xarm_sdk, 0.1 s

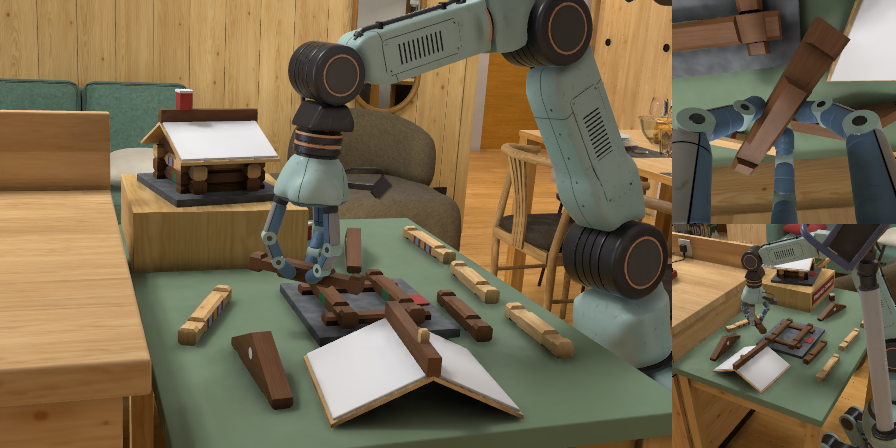R 488 171 98, 7 2 -100, 43 90 5, 25, tips 0 -26 147, 16 9 145, -14 9 145. Base. Camera 582 1200 426, -12 -96 -25, -99 11 6
arm.set_servo_cartesian([487.8, 170.9, 98.5, 177.1, 3.0, 154.5])
arm.set_gripper_position(148)
arm.move_thumb(0.0, -26.3, 147.0)
arm.move_index(15.8, 9.0, 144.6)
arm.move_middle(-14.1, 8.9, 145.0)
base.move(0.0, 0.0, 0.0)

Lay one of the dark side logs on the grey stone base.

arm.set_servo_cartesian([462.8, 123.7, 92.5, 178.8, 2.3, 165.6])
arm.set_gripper_position(47)
arm.move_thumb(0.0, -16.2, 142.9)
arm.move_index(9.8, 6.0, 141.5)
arm.move_middle(-8.1, 4.9, 140.9)
base.move(-0.1, -0.1, 0.0)
